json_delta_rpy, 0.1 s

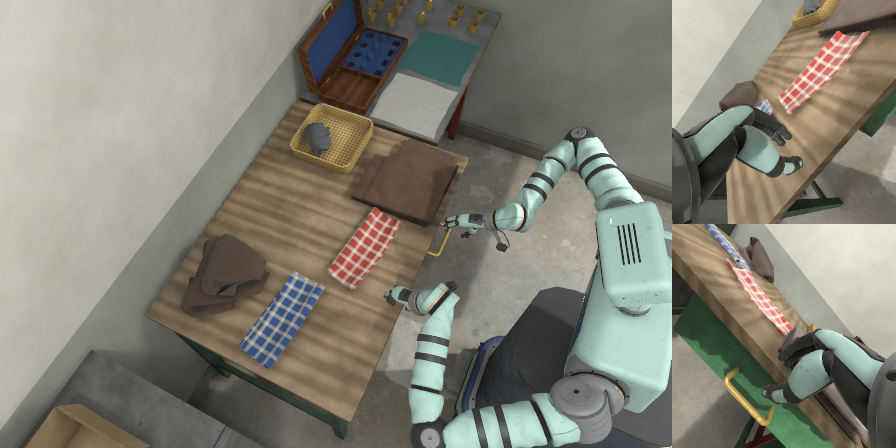R 465 -202 835, 30 4 -95, 95 12 30, 40, tips 13 13 105, 18 66 105, 3 66 106. L 518 113 908, 0 0 -100, -99 13 0, 27, tips 13 -20 104, 18 -59 105, 4 -59 105. Base. Camera 410 578 2148, 26 -43 -86, -89 -45 -5

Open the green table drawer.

{"right": {"position": {"x": -2.8, "y": -8.2, "z": -11.9}, "rotation": {"roll": 0.6, "pitch": -2.0, "yaw": 1.5}, "grip": 0.49}}
